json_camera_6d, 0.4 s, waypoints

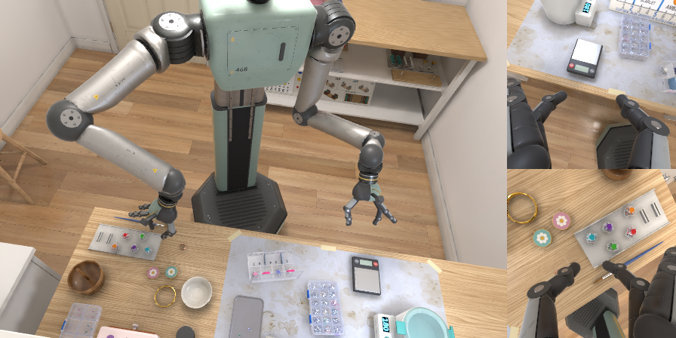R -325 209 1129, -36 71 61, -80 -57 18, 33, tips 0 -26 145, 23 102 129, 0 24 147, -23 102 129. L 375 179 1141, -2 95 31, -100 1 -9, 75, tips 0 48 145, 23 -102 130, 0 -45 146, -23 -102 130. Base. Camera 1159, 7 -57 -82
{"right": {"position": [-0.325, 0.209, 1.129], "rotation": [-0.471, 0.425, -0.773, -0.804, -0.567, 0.178], "gripper": 0.033, "thumb": [0.000, -0.026, 0.145], "index": [0.023, 0.102, 0.129], "middle": [0.000, 0.024, 0.147], "ring": [-0.023, 0.102, 0.129]}, "left": {"position": [0.375, 0.179, 1.141], "rotation": [0.091, 0.314, -0.945, -0.996, 0.011, -0.092], "gripper": 0.075, "thumb": [0.000, 0.048, 0.145], "index": [0.023, -0.102, 0.130], "middle": [0.000, -0.045, 0.146], "ring": [-0.023, -0.102, 0.130]}, "base": [0.000, 0.000, 0.000]}

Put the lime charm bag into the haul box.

{"right": {"position": [-0.391, 0.210, 1.147], "rotation": [-0.546, 0.365, -0.754, -0.750, -0.615, 0.245], "gripper": 0.033, "thumb": [0.000, -0.027, 0.145], "index": [0.023, 0.102, 0.130], "middle": [0.000, 0.024, 0.147], "ring": [-0.023, 0.102, 0.130]}, "left": {"position": [0.375, 0.179, 1.141], "rotation": [0.095, 0.318, -0.943, -0.995, 0.009, -0.097], "gripper": 0.076, "thumb": [0.000, 0.047, 0.145], "index": [0.023, -0.103, 0.129], "middle": [0.000, -0.045, 0.146], "ring": [-0.023, -0.103, 0.129]}, "base": [0.000, 0.000, 0.000]}
